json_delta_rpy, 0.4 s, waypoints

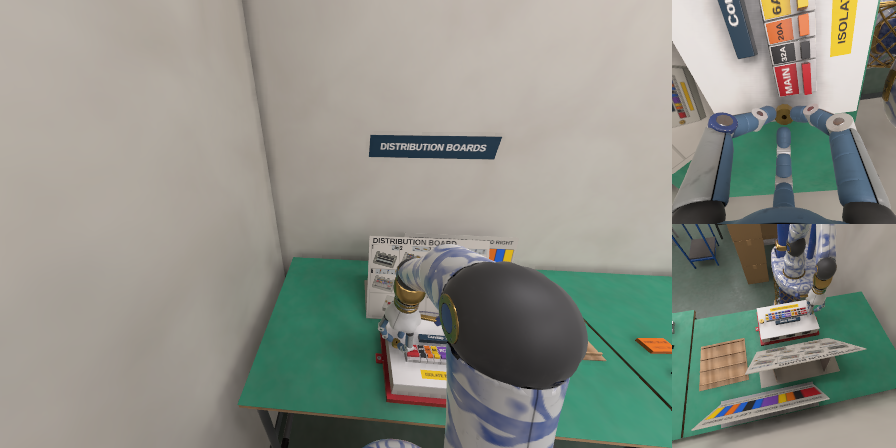R 427 12 108, 1 0 -100, -77 64 -1, 20, tips 0 -19 146, 15 8 146, -16 9 145. Base. Camera 30 158 721, 86 6 -51, 7 -100 0

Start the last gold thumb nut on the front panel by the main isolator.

{"arm": {"position": {"x": -0.2, "y": 0.3, "z": -4.0}, "rotation": {"roll": -0.2, "pitch": 0.1, "yaw": 15.7}, "grip": 0.10, "thumb": {"thumb_x": 0.0, "thumb_y": 4.4, "thumb_z": 0.9}, "index": {"index_x": -3.9, "index_y": -1.4, "index_z": 0.9}, "middle": {"middle_x": 2.7, "middle_y": -1.6, "middle_z": 0.8}}}
